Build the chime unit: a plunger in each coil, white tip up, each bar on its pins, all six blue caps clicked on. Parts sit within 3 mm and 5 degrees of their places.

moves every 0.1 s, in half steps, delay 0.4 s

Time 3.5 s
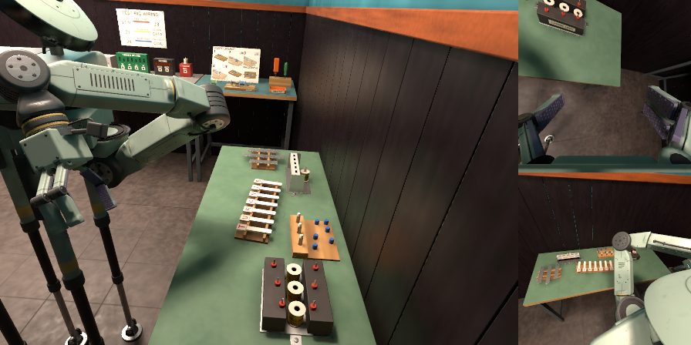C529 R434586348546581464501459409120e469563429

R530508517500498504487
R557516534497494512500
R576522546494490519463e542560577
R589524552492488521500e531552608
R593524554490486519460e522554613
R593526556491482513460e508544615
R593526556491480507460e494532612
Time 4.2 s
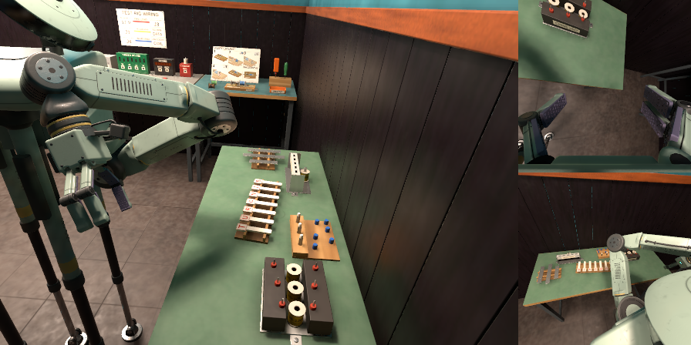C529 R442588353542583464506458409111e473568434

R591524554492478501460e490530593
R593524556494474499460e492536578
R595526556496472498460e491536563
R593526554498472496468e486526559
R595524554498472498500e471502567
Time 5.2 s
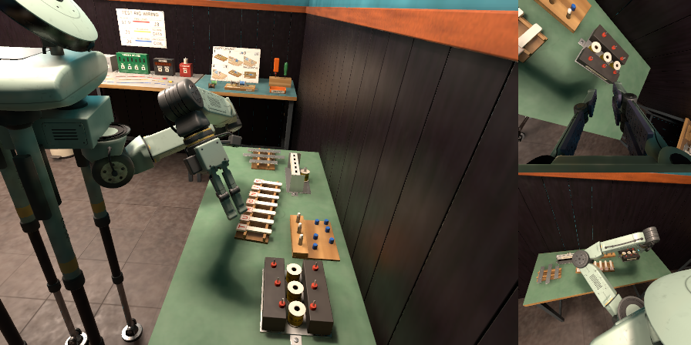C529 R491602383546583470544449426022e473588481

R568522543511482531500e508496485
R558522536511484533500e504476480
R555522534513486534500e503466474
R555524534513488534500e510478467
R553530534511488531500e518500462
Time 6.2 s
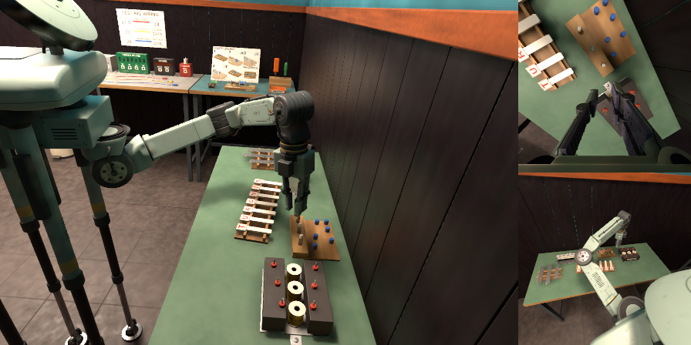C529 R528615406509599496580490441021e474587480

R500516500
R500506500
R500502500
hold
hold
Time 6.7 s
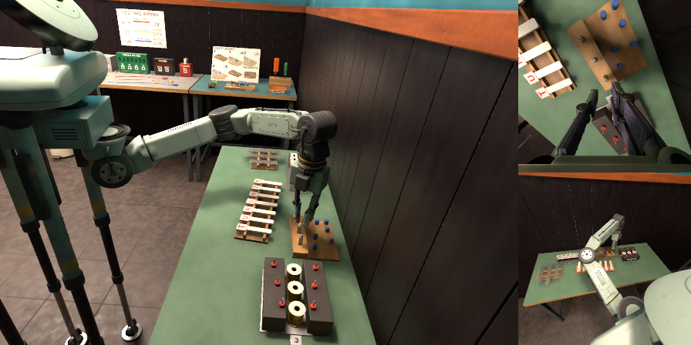C529 R533626410500600500584500446021e476588475

R500512500
R502524500
R504536500
R504540498
R502542498e504514502
R502540498502500500500
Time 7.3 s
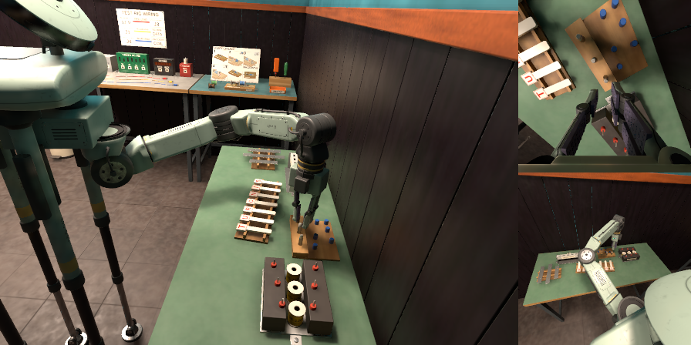C529 R533627410500600500584500446021e476589476

R500536500
R500530500
R500520502
R500510500
hold
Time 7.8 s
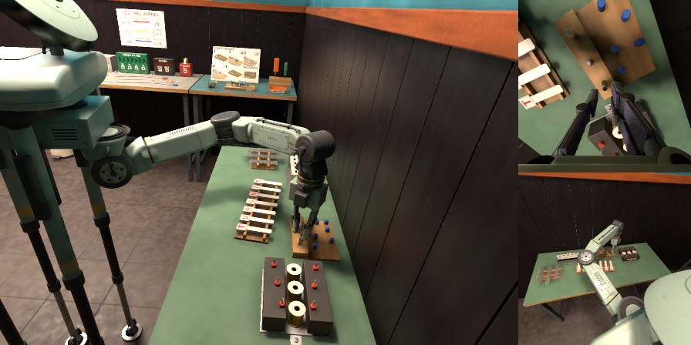C529 R534638410500600500584500446021e477593477

hold
R500500500500500500487
hold
hold
hold
hold
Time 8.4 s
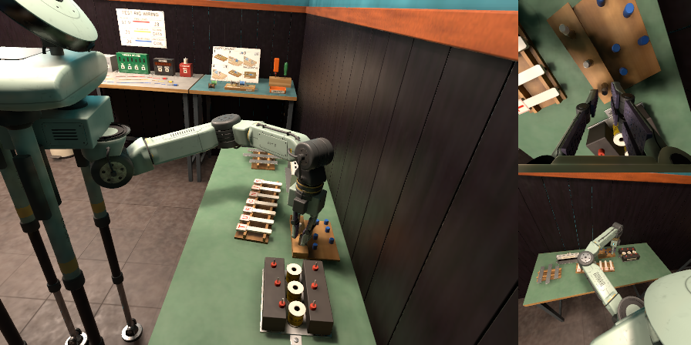C529 R534641410500600501584500446021e477596478

hold
hold
R500500500500500500497
hold
hold
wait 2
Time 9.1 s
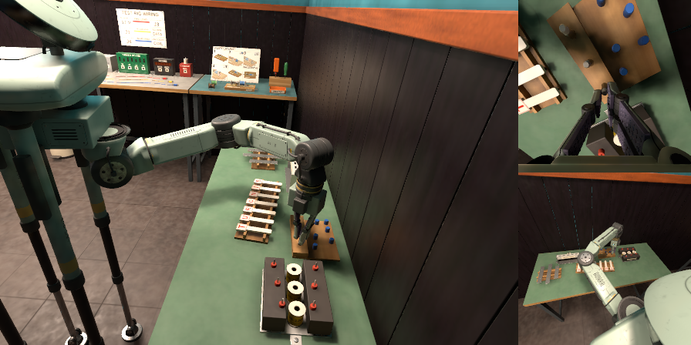C529 R534641410500600501584500446009e477596478

R500482500
R500462500
R501438494498496496500e495466493
R499428488497490492500e493458493
R499430476496488485500e490460495
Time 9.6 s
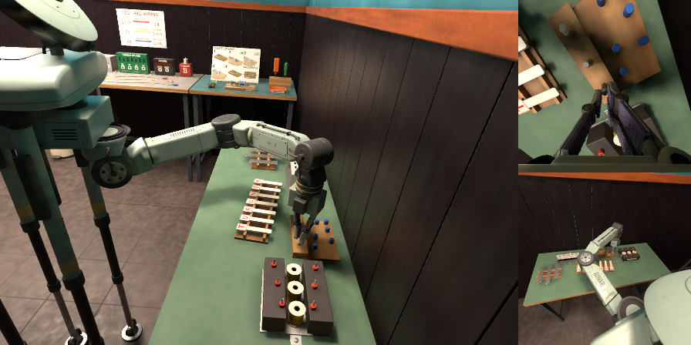C529 R534641410500600501584500446008e477596478

R496442463492488479500
R495458449488486477500
R494470439487482474500
R492482421482480476500e501488486
R490492406482478480500e505490476
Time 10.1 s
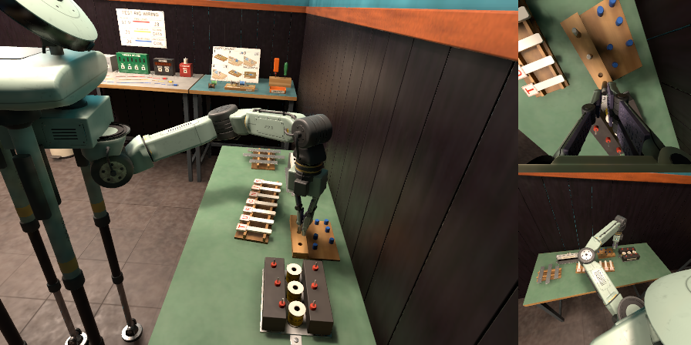C529 R534625406508600498587492451008e476588476

R487498396485474494500e516492443
R485500392491472511500e524494410
R487500400499476524500e524496384
R485502412507478531500e518498373
R487506418511480531500e508502368
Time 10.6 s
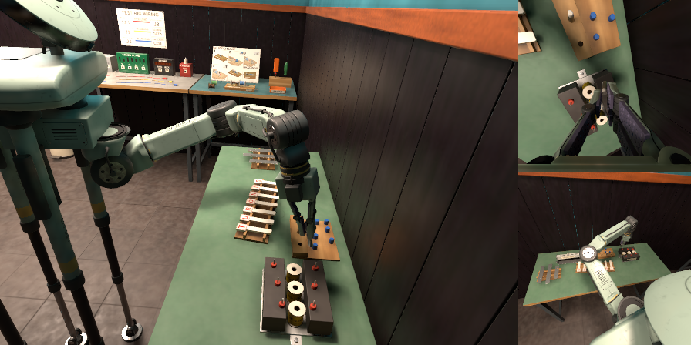C529 R532620387529595489590469470008e475584473

R485510416513482530500e499504359
R488520428512486519500
R490528443507488511500
R497530470
R499528490
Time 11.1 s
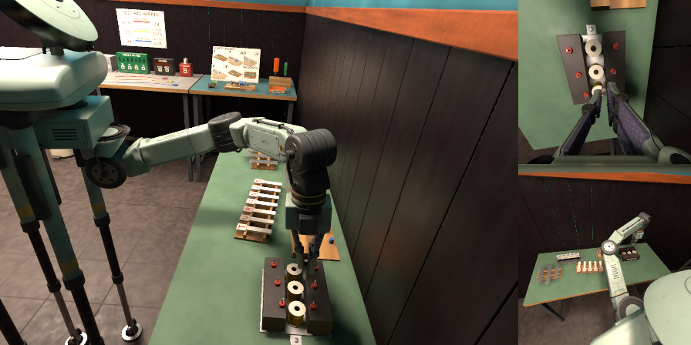C529 R529620362507600496599492490008e481583443

R500516500500500500500
R500506500
hold
hold
hold
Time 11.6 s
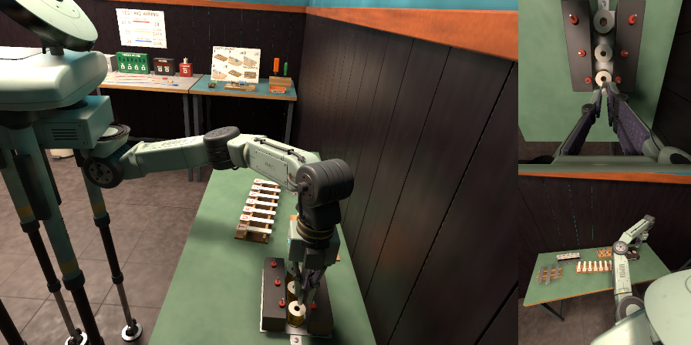C529 R527627352500600501600500496008e480587425

R498504504
R495510506
R498510504
R500508502
R498508500
R498510502
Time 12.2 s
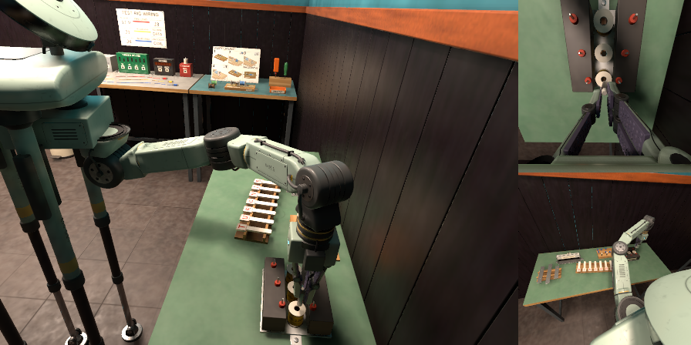C529 R527628352500600501600500496008e480587426

R500512500
R502514500
R500522500
R500528500
R500534500e503508508
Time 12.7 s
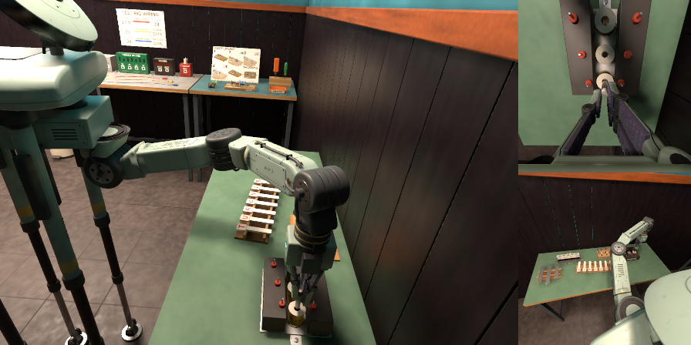C529 R526630353500600501600500496008e481589428

R500532500e503510508
R500528500e503512506
R500522500
R500514500
hold
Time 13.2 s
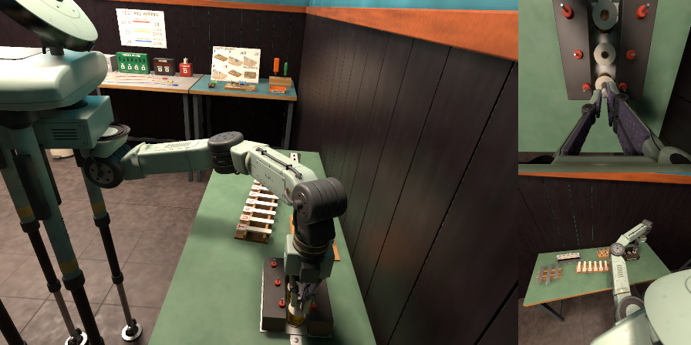C529 R526637353500600501600500496008e482592429

hold
R500500500
hold
hold
R500500500500500500508
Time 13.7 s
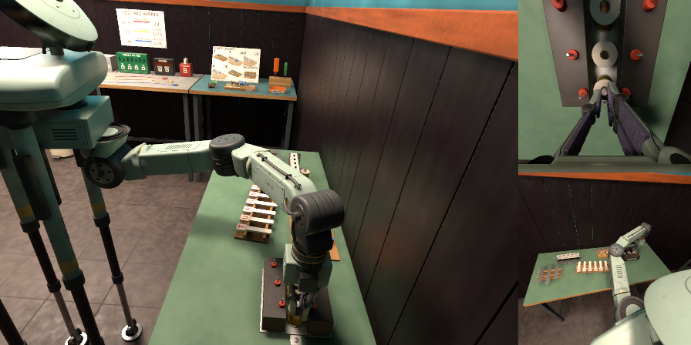C529 R526642353500600501600500496008e483594430

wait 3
R500492500
R500474500
R501456506498502498500
R502444516495506493500
R507444533491508487500e498468558
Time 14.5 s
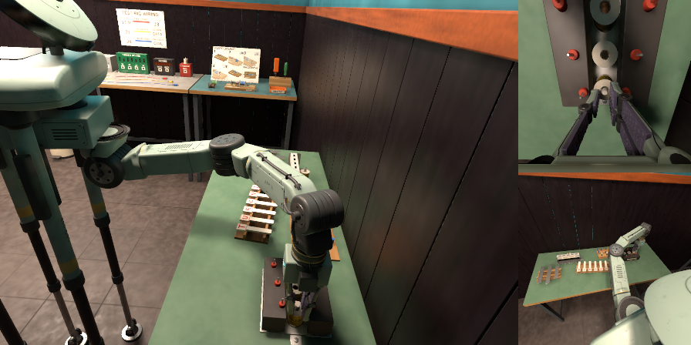C529 R526641353500600501600500496016e483594430

R509454547486510478500e498470590
R510468559485512472503e496478614
R511482568485512468500e491490624
R514490576488512464504e482496627
R513496582490514465500e475502624
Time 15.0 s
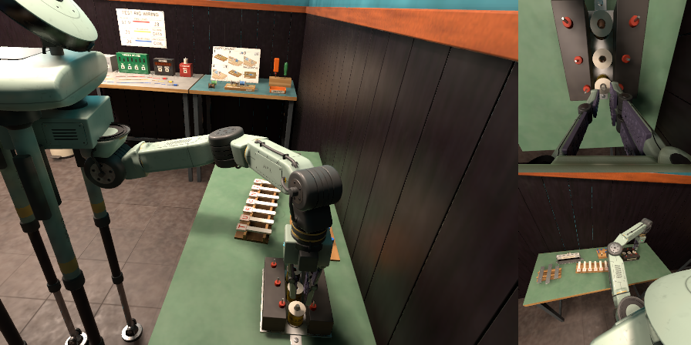C529 R527631356505600497600495493017e482589435

R514498592497516472500e468502613
R515500604508518483500e466502595
R513500606516518500500e473502567
R511500602522518516500e484500537
R509502587523516529500e495498510
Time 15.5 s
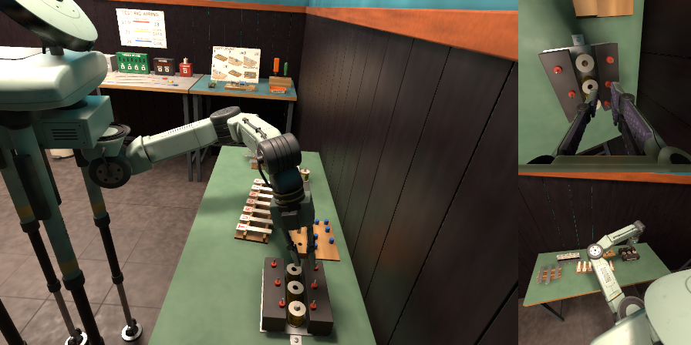C529 R530626374533593484592465484021e478586467

R508504579520514534500e500498496
R508506577516512536500e505504492
R507510581515512534500e505506494
R508520575511512529500e502510502
R506528561506508519500
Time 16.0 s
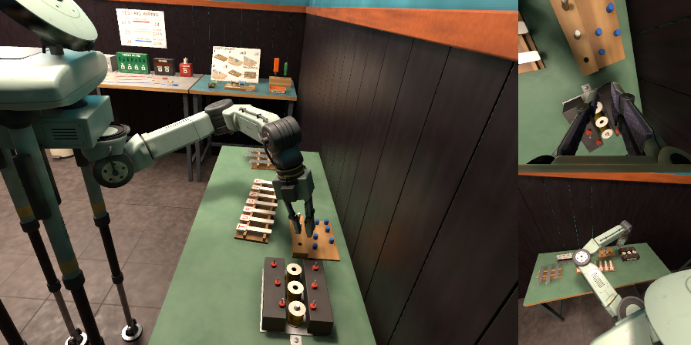C529 R533626400528595491589470465021e472586483

R504534539503506510500
R502532518
R502522504502500500500
hold
hold
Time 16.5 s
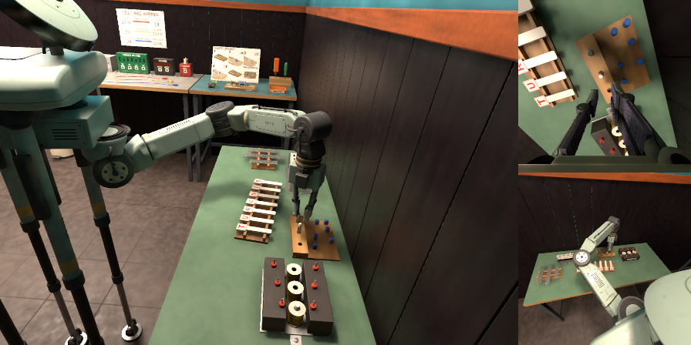C529 R534629420501600499589498454021e472588484

hold
R500512498
R500524498
R500532500
R500530500
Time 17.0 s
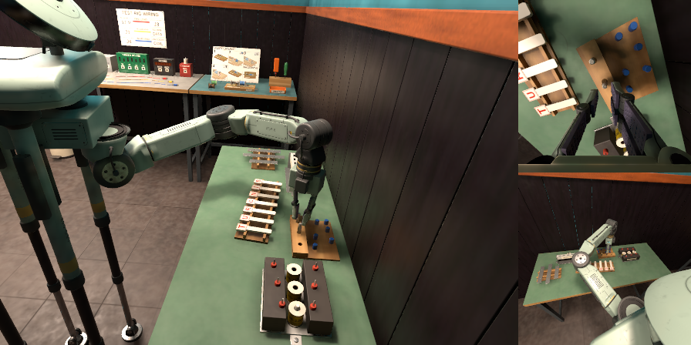C529 R535634422500600500588500453021e473591485

R500522500
R500510500
hold
hold
R500500500500500500487
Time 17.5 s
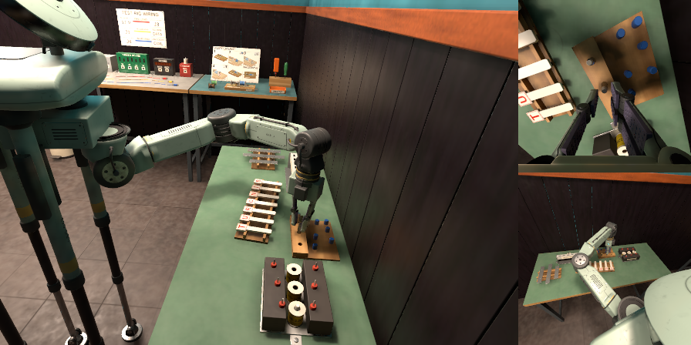C529 R535640422500600500588500453021e473594485

hold
hold
hold
hold
hold
hold
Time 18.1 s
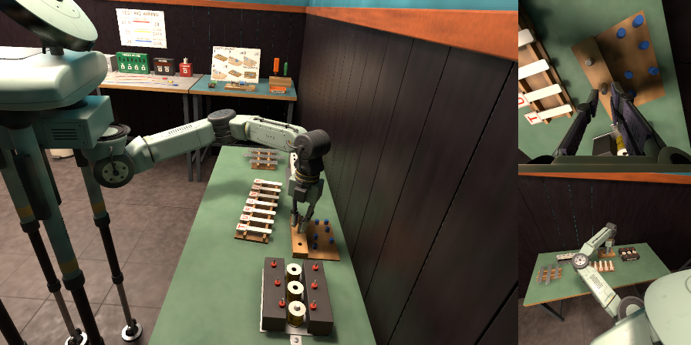C529 R535641422500600500588500453017e473595486

hold
R500484500e496486500
R500464500e496478496
R500442496498496496500e495468493
R499432490499494492500e493464493
R498432480497490488500e490464495
R496440465496488481500e490468497
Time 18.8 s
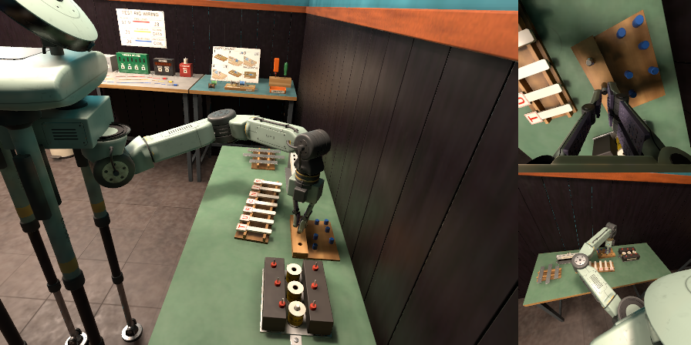C529 R535640422500600500588500453009e473594486

R493456451492488477500e492476499
R492466439491486475500e494480497
R492480425487484474500e499486492
R489490410484482478500e506490481
R485498398487478495500e522492448
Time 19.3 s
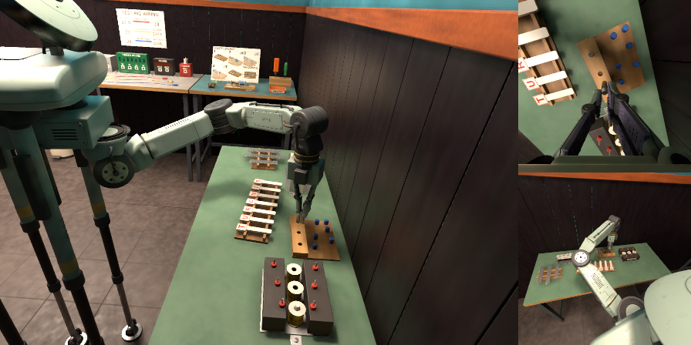C529 R534624418509600499591491459009e471586484

R483500392491476511500e531490419
R485502400498478522500
R484504408505480529500
R483508414509484531500
R485516418509486527500
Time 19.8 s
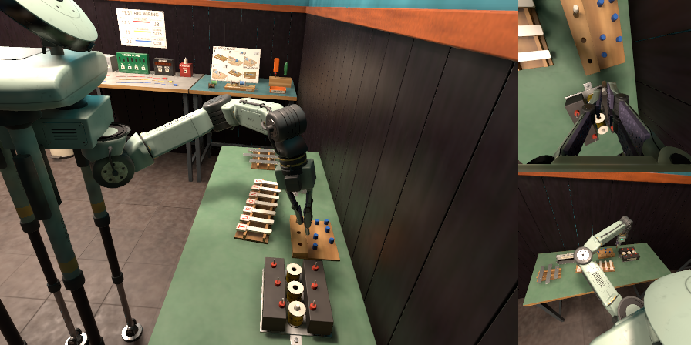C529 R532619397527596491593472476009e472582479

R489528436508488519500
R493534455505490509500e506512446
R496534477e504510478
R497526492500500500500e502508498
R500516500
